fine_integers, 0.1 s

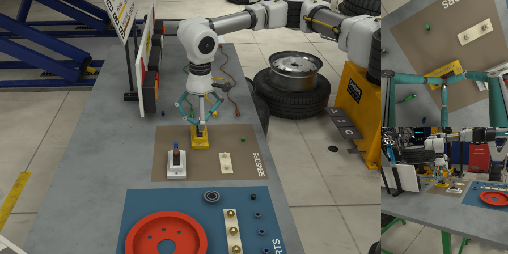R 460 -408 29, 0 0 -100, 85 53 0, 9, tips 0 -11 167, 9 5 167, -9 5 167. Base. Camera 526 481 652, -3 -83 -56, -100 5 -1
46039,-40806,2861,15217,27465,7,856,0,-1099,16663,905,538,16665,-916,516,16673,0,0,0

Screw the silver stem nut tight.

46029,-40810,2833,15180,27489,11,517,0,-990,16650,711,513,16560,-816,316,16573,-5,-5,1
